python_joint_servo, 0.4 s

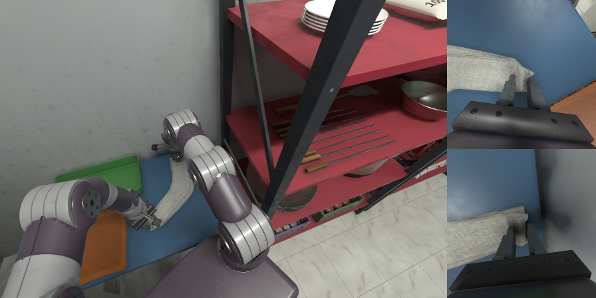R joints 13 63 12 67 -11 22 113, 599 -327 842, 24 -13 -96, 87 -42 27, 27. L joints -33 44 28 87 9 18 31, 407 -45 841, 2 -7 -100, -13 99 -7, 27. Torso joints 752. Base. Camera 0 -57 1624, 46 -46 -76, -71 -71 0
right.servo_j([0.222, 1.101, 0.213, 1.177, -0.186, 0.391, 1.967])
right.gripper.move(0.027)
left.servo_j([-0.568, 0.775, 0.482, 1.512, 0.165, 0.321, 0.539])
left.gripper.move(0.027)
torso.move(0.752)
base.move(0.000, 0.000, 0.000)

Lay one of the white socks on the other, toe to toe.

right.servo_j([0.227, 1.071, 0.189, 1.174, -0.148, 0.451, 1.925])
right.gripper.move(0.033)
left.servo_j([-0.550, 0.696, 0.487, 1.574, 0.161, 0.331, 0.527])
left.gripper.move(0.034)
